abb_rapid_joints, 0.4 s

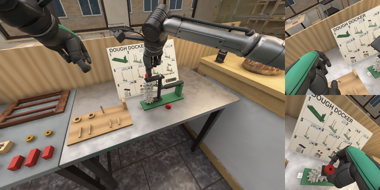R joints 115 12 -83 79 67 -80 58, 623 68 196, 0 1 -100, 99 17 0, 13, tips 11 27 124, 19 66 125, 6 45 69, -10 42 61, -22 41 55. L joints 133 72 -83 125 80 -94 85, 496 243 281, 13 -23 -96, -87 -50 0, 25, tips 16 -19 106, 16 -75 108, 7 -44 74, -10 -40 66, -21 -40 59. Torso joints 135. Base. Head 10 24. Camera 213 16 418, 75 16 -64, 17 -98 -5
T_ROB_R: MoveAbsJ [115.4,12.0,-83.4,78.7,66.6,-79.9,58.2], vmax, fine, tool0;
T_ROB_R: g_MoveTo 13.0;
T_ROB_R: Set_thumb [11.4,27.3,124.4];
T_ROB_R: Set_index [18.9,65.7,125.3];
T_ROB_R: Set_middle [6.3,44.9,69.1];
T_ROB_R: Set_ring [-9.8,42.0,61.4];
T_ROB_R: Set_little [-21.9,40.6,55.4];
T_ROB_L: MoveAbsJ [132.7,72.1,-82.9,124.7,80.0,-93.7,85.1], vmax, fine, tool0;
T_ROB_L: g_MoveTo 25.1;
T_ROB_L: Set_thumb [16.0,-19.2,106.0];
T_ROB_L: Set_index [16.5,-74.5,107.7];
T_ROB_L: Set_middle [6.6,-43.9,74.1];
T_ROB_L: Set_ring [-9.9,-40.1,65.9];
T_ROB_L: Set_little [-21.1,-39.5,59.0];
Set_torso [134.9];
Set_base [0.0,0.0,0.0];
Set_head [10.0,24.0];

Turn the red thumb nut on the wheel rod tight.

T_ROB_R: MoveAbsJ [115.4,11.9,-83.4,78.7,66.7,-80.0,58.2], vmax, fine, tool0;
T_ROB_R: g_MoveTo 17.8;
T_ROB_R: Set_thumb [17.9,23.2,124.2];
T_ROB_R: Set_index [14.7,70.3,125.1];
T_ROB_R: Set_middle [6.3,44.9,69.3];
T_ROB_R: Set_ring [-9.8,42.0,61.5];
T_ROB_R: Set_little [-21.4,40.7,54.5];
T_ROB_L: Set_thumb [15.9,-19.1,106.0];
T_ROB_L: Set_middle [6.6,-43.9,74.2];
T_ROB_L: Set_ring [-9.9,-40.0,65.8];
T_ROB_L: Set_little [-21.6,-39.6,58.2];
Set_base [-0.1,0.1,0.0];
Set_head [9.8,24.0];
